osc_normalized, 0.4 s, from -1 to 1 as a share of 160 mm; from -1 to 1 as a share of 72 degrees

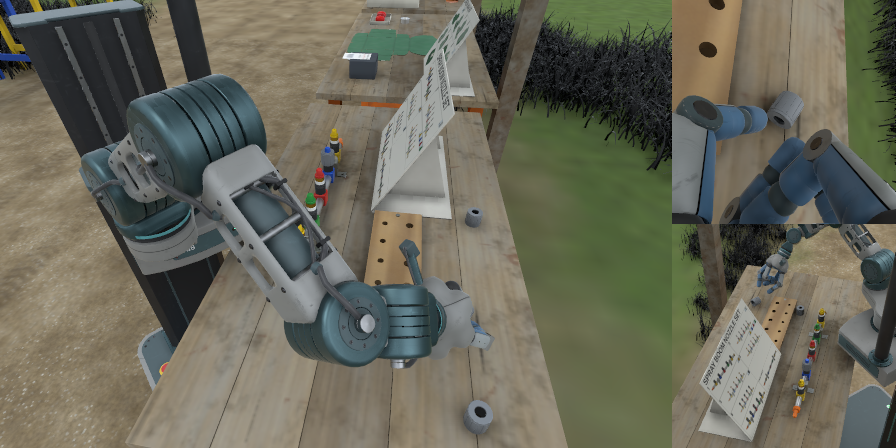R 588 263 69, -13 69 -71, 98 19 0, 47, tips 0 -33 157, -23 0 98, 0 33 157, 12 0 135. Base. Camera 776 -108 588, -61 46 -65, 61 79 -2

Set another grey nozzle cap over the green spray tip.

[-0.044, 0.198, -0.204, 0.000, 0.000, 0.000, 0.42, 0.000, 0.000, 0.000, 0.000, 0.000, 0.000, 0.000, 0.000, 0.000, 0.000, 0.000, 0.000, 0.000, 0.000, 0.000]
